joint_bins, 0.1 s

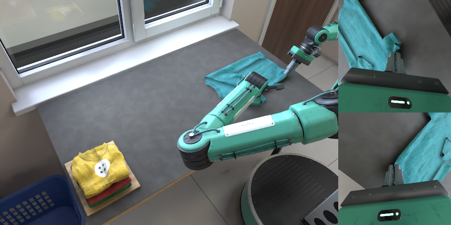R joints 62 58 -81 124 85 -57 -92, 442 -135 32, -1 54 -84, 45 76 48, 4. L joints 54 61 -76 139 62 -59 -61, 395 136 48, 19 -49 -85, -63 60 -49, 3. Torso joints 504. Base. Camera -70 910 921, 53 -36 -77, -55 -84 2

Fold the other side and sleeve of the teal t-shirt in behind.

126 129 130 127 133 131 134 14 127 130 130 126 134 133 130 0 128 128 128 128
